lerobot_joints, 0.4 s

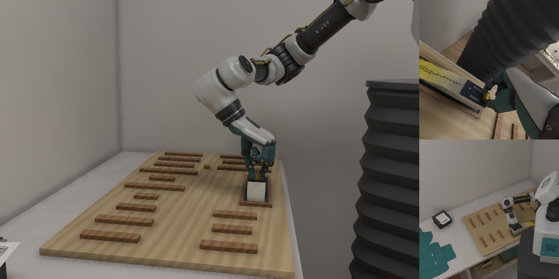R joints -16 54 115 88 -100 -104, 217 -342 88, -1 1 -100, -61 79 2, 0, tips 4 37 124, 25 56 126, 6 45 70, -10 42 62, -21 41 56. Torso joints 443. Base. Camera 907 210 341, -68 -71 -20, -72 69 2
{"j1.pos": -15.9, "j2.pos": 54.4, "j3.pos": 115.3, "j4.pos": 87.8, "j5.pos": -100.2, "j6.pos": -104.4, "grip.pos": 0, "thumb_x.pos": 4.1, "thumb_y.pos": 37.0, "thumb_z.pos": 124.1, "index_x.pos": 25.2, "index_y.pos": 56.4, "index_z.pos": 125.8, "middle_x.pos": 6.5, "middle_y.pos": 45.0, "middle_z.pos": 69.6, "ring_x.pos": -9.8, "ring_y.pos": 42.3, "ring_z.pos": 61.7, "little_x.pos": -21.1, "little_y.pos": 40.7, "little_z.pos": 55.7, "t1.pos": 442.6, "forward.pos": 0.0, "left.pos": 0.0, "turn_left.pos": 0.0}

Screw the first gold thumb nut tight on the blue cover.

{"j1.pos": -15.9, "j2.pos": 54.4, "j3.pos": 115.2, "j4.pos": 87.8, "j5.pos": -100.1, "j6.pos": -104.5, "grip.pos": 0, "thumb_x.pos": 18.8, "thumb_y.pos": 48.7, "thumb_z.pos": 119.8, "index_x.pos": 19.2, "index_y.pos": 44.6, "index_z.pos": 120.0, "middle_x.pos": 6.5, "middle_y.pos": 44.9, "middle_z.pos": 69.6, "ring_x.pos": -9.9, "ring_y.pos": 42.2, "ring_z.pos": 60.9, "little_x.pos": -20.8, "little_y.pos": 40.8, "little_z.pos": 55.8, "t1.pos": 442.5, "forward.pos": 0.2, "left.pos": 0.0, "turn_left.pos": 0.0}
